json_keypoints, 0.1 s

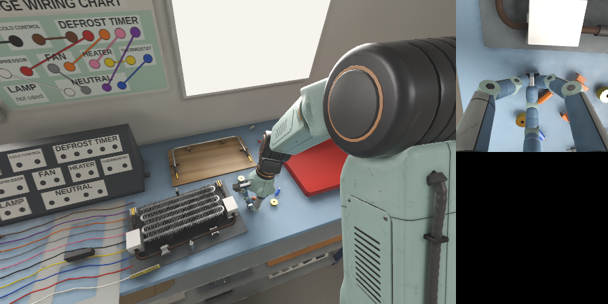R 390 -10 28, -3 19 -98, 92 -38 -10, 7, tips 0 -14 146, 10 7 146, -8 5 145. Base. Camera 54 185 633, 69 -22 -69, -30 -95 0
{"arm": {"points": [392.6, -33.0, 146.0, 377.1, -5.3, 29.5, 402.0, -15.4, 26.9], "thumb": [0.0, -13.5, 146.3], "index": [9.8, 6.8, 145.9], "middle": [-8.0, 4.6, 145.5]}, "base": [0.0, 0.0, 0.000]}

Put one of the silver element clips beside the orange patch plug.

{"arm": {"points": [392.3, -29.4, 150.3, 368.8, -0.5, 34.0, 410.3, -17.5, 30.2], "thumb": [0.0, -21.2, 146.4], "index": [17.4, 10.3, 146.1], "middle": [-16.6, 9.8, 146.1]}, "base": [0.0, 0.1, 0.000]}
